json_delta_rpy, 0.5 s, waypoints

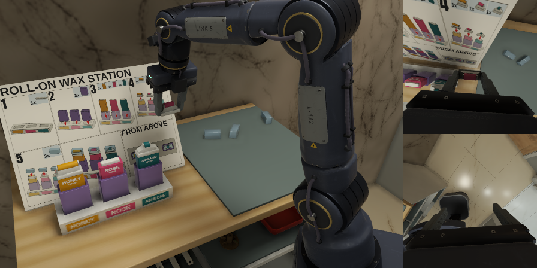R 434 -296 256, 0 0 -100, 0 -100 0, 110. L 218 599 197, 14 15 -98, 75 -66 0, 52. Base. Camera -472 318 595, 81 23 -54, 29 -96 3

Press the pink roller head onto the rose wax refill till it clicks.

{"right": {"position": {"x": -0.5, "y": 0.0, "z": 0.2}, "rotation": {"roll": 0.0, "pitch": -0.1, "yaw": 0.0}}, "left": {"position": {"x": -158.9, "y": 64.4, "z": 9.7}, "rotation": {"roll": 0.0, "pitch": 0.2, "yaw": -3.3}, "grip": 0.39}, "base": {"forward": 0.0, "left": 0.1, "turn_left": 0.0}}
